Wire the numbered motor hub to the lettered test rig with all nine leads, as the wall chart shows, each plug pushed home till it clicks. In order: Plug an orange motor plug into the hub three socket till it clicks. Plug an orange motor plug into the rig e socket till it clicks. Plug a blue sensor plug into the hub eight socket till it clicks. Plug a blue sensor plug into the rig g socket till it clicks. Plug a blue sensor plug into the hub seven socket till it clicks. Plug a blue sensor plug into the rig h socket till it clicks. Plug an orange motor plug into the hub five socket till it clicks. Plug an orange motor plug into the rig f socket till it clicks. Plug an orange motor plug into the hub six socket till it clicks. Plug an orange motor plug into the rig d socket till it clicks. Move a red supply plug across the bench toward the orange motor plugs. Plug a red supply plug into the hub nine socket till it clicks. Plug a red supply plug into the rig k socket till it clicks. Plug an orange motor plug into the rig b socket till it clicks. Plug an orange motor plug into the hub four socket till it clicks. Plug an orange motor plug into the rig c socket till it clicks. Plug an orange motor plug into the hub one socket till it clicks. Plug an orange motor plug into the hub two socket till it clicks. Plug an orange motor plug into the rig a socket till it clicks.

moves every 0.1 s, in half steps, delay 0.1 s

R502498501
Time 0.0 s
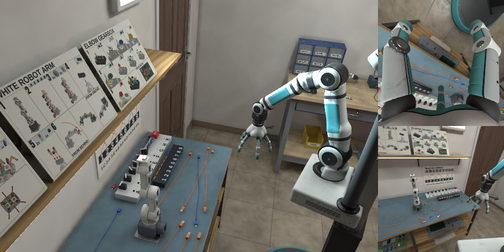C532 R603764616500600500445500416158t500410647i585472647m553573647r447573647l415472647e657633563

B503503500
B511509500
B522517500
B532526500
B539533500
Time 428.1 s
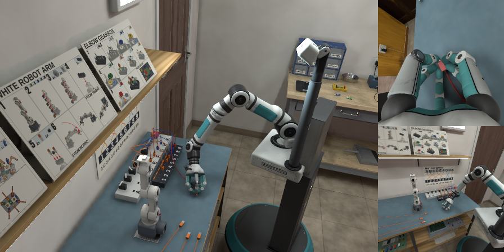C532 R527819584510562422492578562021t500481644i515495644m513512644r486513644l484495643e578695637

R504452501
R504460501
R502472501
R502484501
hold
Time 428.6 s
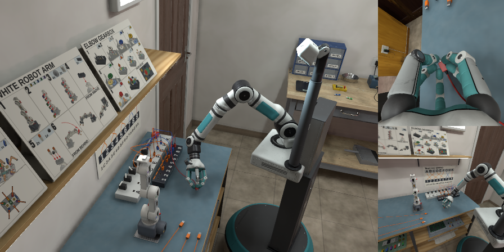C532 R527810584509562422492578562022t500481644i515495644m513513644r486513644l484495643e582689637

hold
hold
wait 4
R500482506502496505500
R496466516503492508500
R494454528506488513500
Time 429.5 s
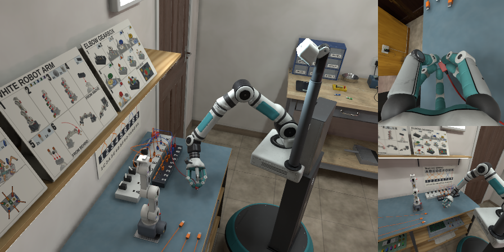C532 R526808585510563423490577562022t500481644i515495644m513513644r486513644l484495643e584687637

R493450536508484518500
R493446547508482523500
R491448557510480523500
R490452565511478526500
R488456568511478526500
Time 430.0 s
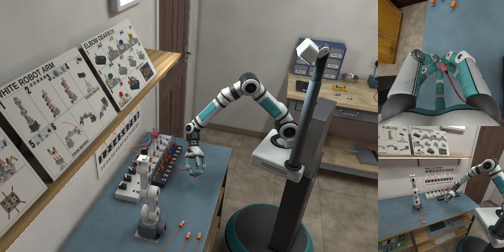C532 R523794600508572431462566565022t500481644i515495644m513513644r486513644l484495643e592678642

R490460571511478526500
R489464573513478527500
R491468574513478527500
R492472576513478527500
R491474578513476527500
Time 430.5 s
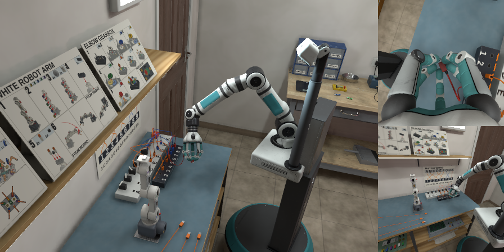C532 R520786618503580440437548561022t500481644i515495644m513513644r486513644l484495643e599673647

R491474578514476525500
R491476578516478525500
R493478579516478525500
R493480579514478525500
R490482580514478525500
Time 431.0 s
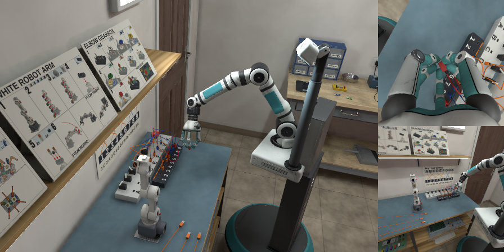C532 R517779642494587452415520548022t500481644i515495644m513513644r486513644l484495643e604670652

R489482579516476525500
R489482579517476524500
R487484577515478523500
R487486577515478523500
R486488576517476524500
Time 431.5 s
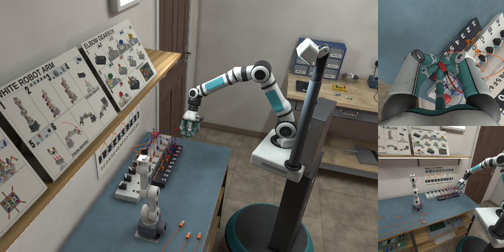C532 R513776662484590461405497531022t500481644i515495644m513513644r486513644l484495643e607669657

R482490574517476524500
R479492571517478524500
R474492572517478524500
R470494568517476524500
R464496565517476524500
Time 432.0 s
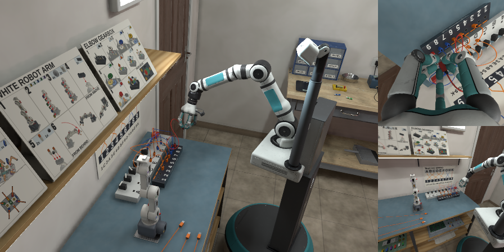C532 R506774682472591469404472507022t500481644i515495644m513513644r486513644l484495643e606672663

R456498562517478524500
R450502558516478525500
R442508555516478525500
R436518550517478524500
R435538541515478523500
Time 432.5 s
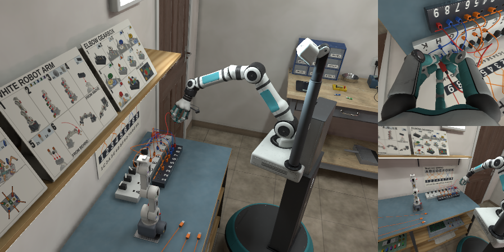C532 R489776700457587475415452478022t500481644i515495644m513513644r486513644l484495643e598680671

R439560534513482522500
R456578526509488516500
R477588515505494508500
R493582508
R499566502501500503500
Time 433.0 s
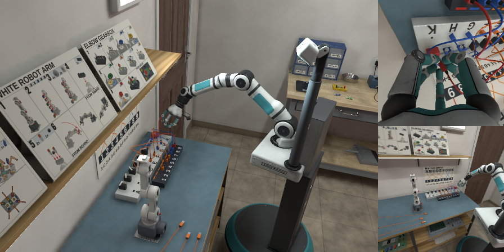C532 R478795706450583476424445465022t500481644i515495644m513513644r486513644l484495643e588695677

R503548499
R504534500t500501500i499501500m495499499r505499499l501501500
R504516500
R504504501m495498499
Rt500501500r505498499l501500500
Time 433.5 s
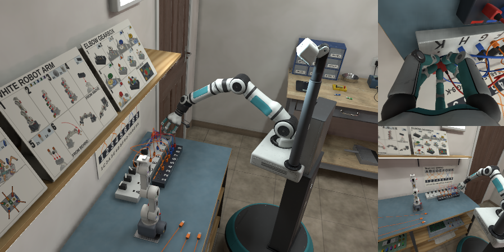C532 R478805706449583477425444465021t500482644i515495644m513513645r486513645l485495643e586698678

Rt500501500i499500500l501500500
Rm495498498r506498498l501500500
Rt500501500m494498498l501500500
Rt500501500i499500499r506498498
Rl501500500
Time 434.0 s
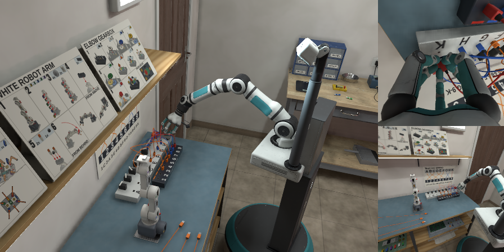C532 R478805706449583477425444465019t500483644i514495644m513512645r486513645l486495643e586699678

Rt500501500
Ri499500500m494498498r506498498
Rl501501500
Rt500501500r506498498
hold
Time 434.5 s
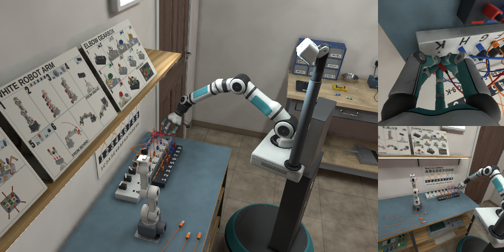C532 R478805706449583477425444465018t500485644i513496643m513511645r486512645l487496643e586699678

Ri499501500l501500500
Rt500501500m493498498r507498498
Rl501500500
hold
Rt500501500i499500500r507497498l501500500
Rm493497498
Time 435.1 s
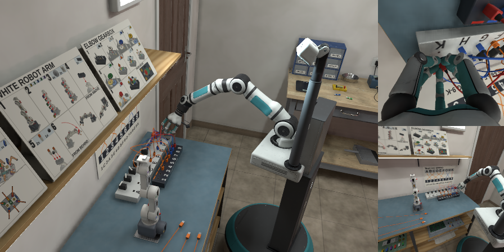C532 R478805706449583477425444465016t500486644i512496643m513511645r487511645l488496643e586699678

hold
Ri499501499l502501499
Rt500501499m492497497r507497497
Ri498501499
Ri499501500
Rt500501500l501500500
hold
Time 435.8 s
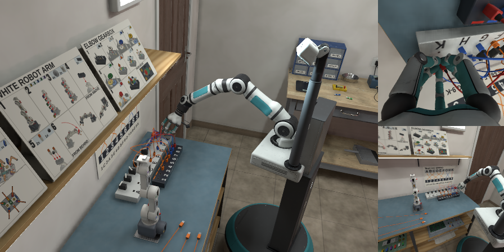C532 R478805706449583477425444465015t500487644i511496643m513510646r486511646l489496643e586699678

hold
Ri499501500r508497497
hold
hold
hold
Ri499501499
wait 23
R505506498
R508512497
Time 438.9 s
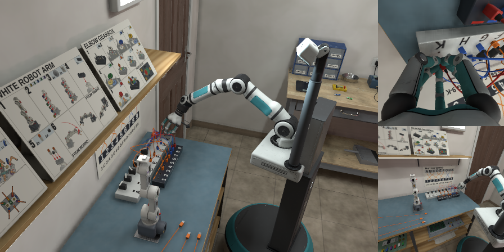C532 R478805706449583477425444465015t500487644i511496643m513510646r487510646l489496643e586699678

R508514497
R506512496
R501510498
R496504500
R494502500
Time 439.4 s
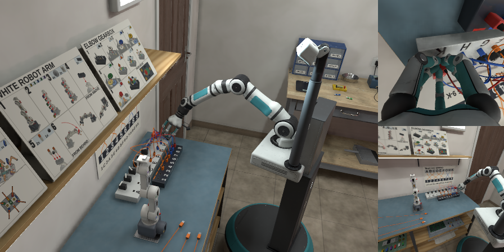C532 R479809705449583477425444465015t500487644i511496643m513510646r487510646l489496643e585700679

R494500500
R494502500
R496502500
R496502500
R497504501
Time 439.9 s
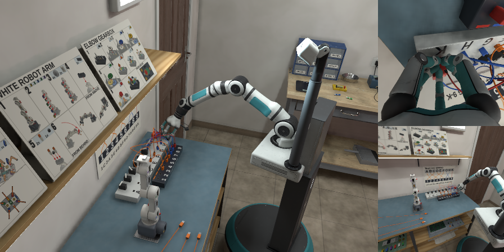C532 R476810705449583477425444465015t500487644i511496643m513510646r487510646l489496643e583702679

R501504498
R503502497
hold
R504504500
hold
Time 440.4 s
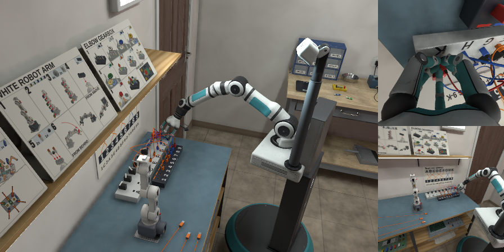C532 R476810705449583477425444465015t500487644i511496643m513510646r487510646l489496643e583702678

R506504502
R506504502502500494500
R506502500505500487500
R504496500508500484500
R504494500510500480500
R504494501511502478500
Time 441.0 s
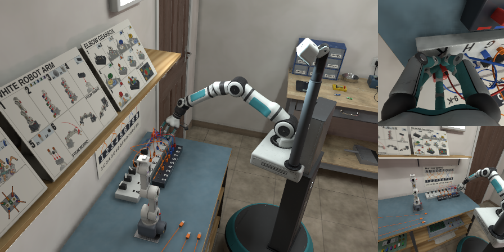C532 R477811705457588480420453463015t500487644i511497643m513510646r487510646l489496643e582703677

R504496501510502480500
R504496501510500480500
R506496502508500479500
R504498501507500483500
R504498501507500488500
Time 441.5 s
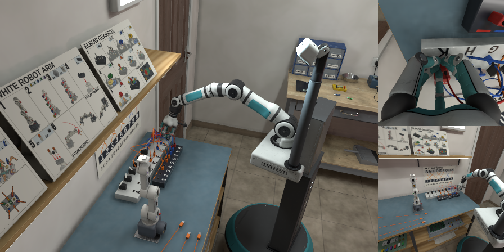C532 R478810706475596488413472460015t500487644i511497643m513510646r487510646l489496643e578708674

R504500500505500491500
hold
hold
hold
R502500501
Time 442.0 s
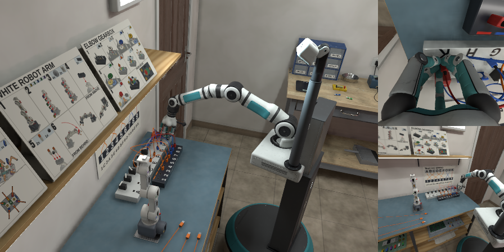C532 R478810706480597491411478460015t500487644i511497643m513510646r487510646l489496643e577709674

hold
hold
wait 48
Ri499500500m493497497r506497497
Rt500498501i502499502m495499499r504500499l498500502
Rt500494502i507498503m499504500r501504500l493498503
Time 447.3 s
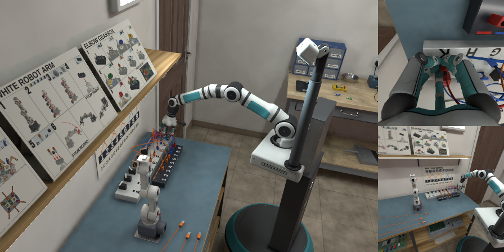C532 R478810706480598491411478460016t500486645i511496644m513511646r486511646l488496644e577709674

R504500501t500493502i508498503m500505501r500505501l492498503
R506502502i507498502m499506500r501505501l493498502
R507502503t500495501i507498501m500507501r500507501l493498501
R509498504t500498500i504499500m498506500r502506500l497499500
R509498504t500495500i506498500m500508500r500508500l495498500
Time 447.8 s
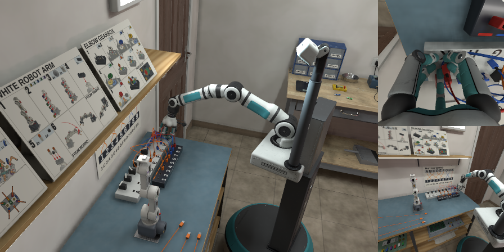C532 R479811706480598491411478460031t500478647i521493646m514519647r486519647l479493646e578708674

R507498503t500498500i502499500m499504499r501504500l498499500
Rt500495500i505498500m501505499r499505499l495498500
Rt500496500i504498500m502505499r498505499l495499500
Rt500496500l496499500
Rm501501500r498500500
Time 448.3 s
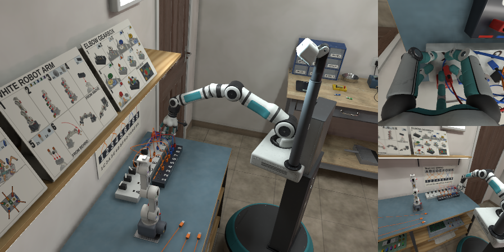C532 R480811706480598491411478460043t500472647i526491646m516526646r484526646l474492646e578708674

R504498500m501498501r499498501
R499496497r500497501
R486490492r500498500
R477486487m499498500
R477484487
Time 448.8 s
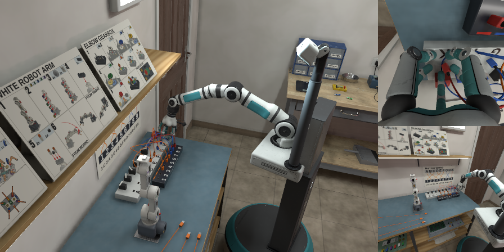C532 R477809705480598491411478460042t500471647i527491646m517524647r483523647l473491647e577710673

R482486491
hold
R501498498
Rt500502500m499499500r500500501l501500500
Rt500505500i496502501m497496500r502497501l505501500
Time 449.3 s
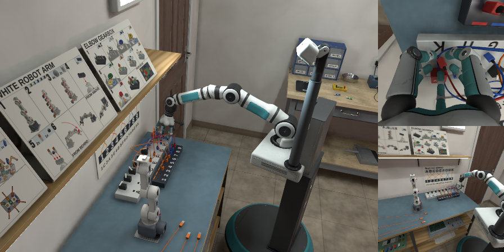C532 R474808703480598491411478460039t500472647i527491646m516522647r484522646l473491647e576711673

Rt500505500i496502500
Rt500505500i496502500m497496500r503496500l505502500
Rt500505500i495502500m497495500r504496500l505502500
Rt500505500i495502500m497496500r504496500l505502500
Rt500505500i495502500m497495500r504496500l505502500
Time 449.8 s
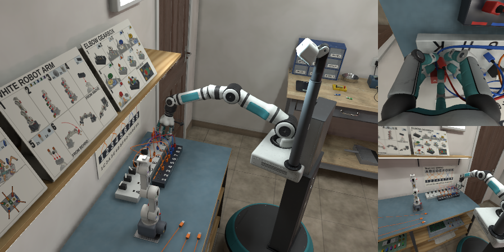C532 R474808703480597491411478460024t500480647i520494647m512517647r488517647l481494647e576711672

Rt500505500i495502500m500500499r503495500l505502500
Rt500505500i495502500r500499500l505502500
Rt500505500i495501500l505502500
Rt500505499i494501499r499501499l506502499
Rt500506500i494502500l506502500
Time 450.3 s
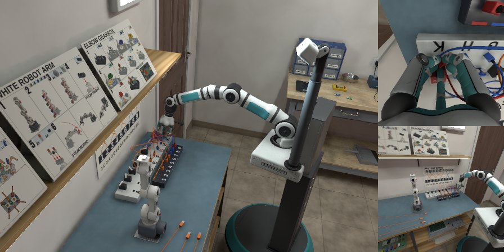C532 R474808703480598491411478460018t500488647i513496647m512517646r489515647l488496647e576711673

Rt500505500i494502500l506502500
Rt500505500i500500499l506501500
Rt500502499i496500498r501499500
Rt500512493i483505490m491488493r510487492l517504489
Rt500520486i471509480m484478484r517477483l528508478
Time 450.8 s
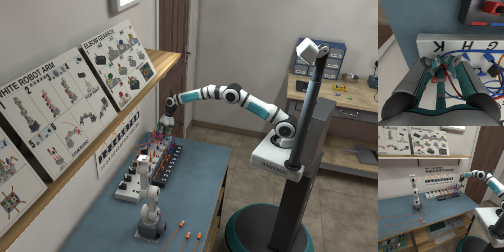C532 R474808704480598491411478460016t500491647i511497647m512517646r489515647l491498648e576711673

Rt500521485i471509478m483477482r517476481l529508476
Rt500521485i470510476m483477481r518476479l530507475
Rt500523484i468511473m482475479r519474477l533508472
R502500501t500525481i465512469m480473476r521472473l535509467
Rt500526480i464513467m479472474r522471471l537509465
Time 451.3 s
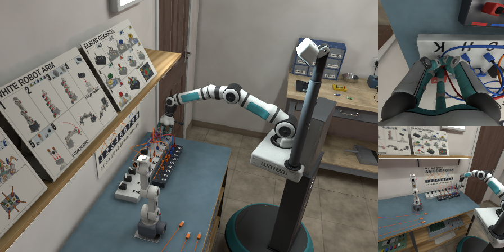C532 R475808704480598491411478460011t500493646i509496647m511514645r490513646l492500647e576711673

R502500501499500502500
hold
hold
hold
hold
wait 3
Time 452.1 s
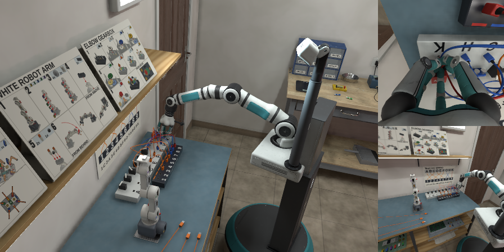C532 R475808704480598491411478460010t500493646i509495647m511513644r490512646l492500647e576711673

R500502500
R500504500
R501508498
R503512499
R504516500
R504520500
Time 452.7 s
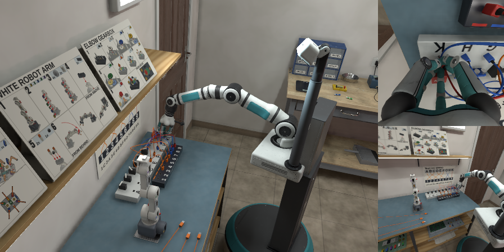C532 R475808704479597491411478460010t500494645i509495647m511513644r490512646l492500647e576711673

R504524500
R504528500
R506530500
R506532500
R504534500
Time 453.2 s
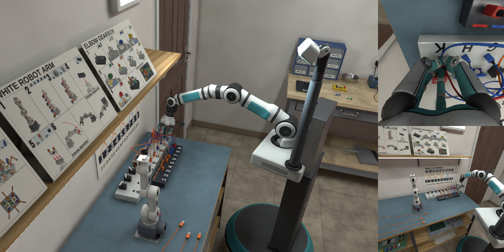C532 R475808704478597491412477460010t500494645i509495647m512513644r491513646l492501646e576711673

R504534500
hold
R504534500
hold
hold
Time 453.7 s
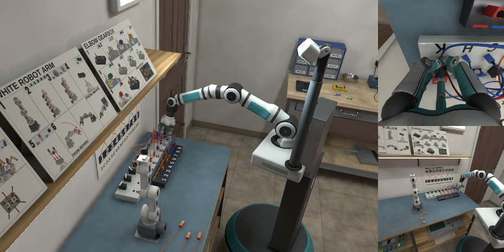C532 R476808704478597491412476460010t500494645i509495647m512513644r491513646l492501646e576711673

R504534500
R506534500
R508534501
hold
R506532502r520471472l535506467
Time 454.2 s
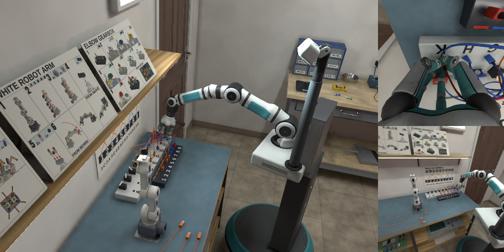C532 R476809704478597491412476460010t500494645i509495647m513513644r492513645l493502646e576710673

R504532501
R504532500
R506532496
hold
R504532500
